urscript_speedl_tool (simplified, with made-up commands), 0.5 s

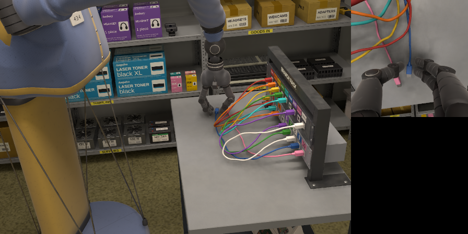R 107 777 1432, 0 100 4, -98 0 19, 23, tips 0 -24 177, 15 22 178, -15 22 178. Base. Camera 802, -3 49 87, 100 7 0

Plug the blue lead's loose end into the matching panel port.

speedl(in_tool([0.001, -0.001, 0.009, 0.00, 0.00, -0.02]), a=5)
rq_move(218)
set_thumb([0.000, 0.003, 0.000])
set_index([0.000, 0.000, 0.000])
set_middle([0.000, 0.000, 0.000])
set_base([0.000, 0.000, 0.000])
